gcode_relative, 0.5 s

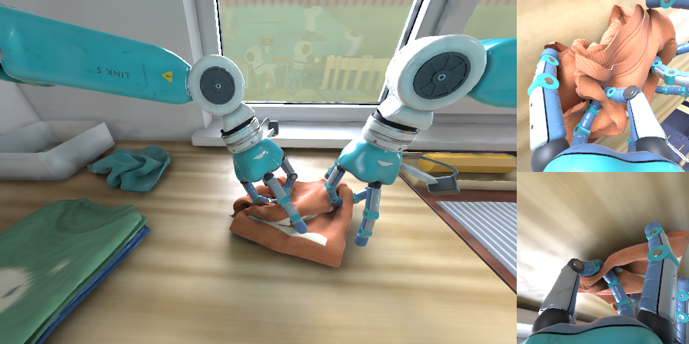R 409 -152 30, 5 16 -98, -3 99 16, 0, tips 0 -8 122, 76 0 122, 0 6 119, -76 0 122. L 414 -41 28, -9 -46 -88, 34 -85 41, 1, tips 0 9 121, 78 0 121, 0 -5 119, -83 0 119. Base. Head 0 35. Camera 165 0 268, 82 0 -57, 0 -100 0

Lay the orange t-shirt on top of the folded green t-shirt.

T1 G91 G1 X0.0 Y0.0 Z0.0 A0.0 B0.0 C0.0 S0.0
T2 G91 G1 X-1.5 Y0.3 Z-0.3 A-0.3 B0.0 C0.3 S0.0
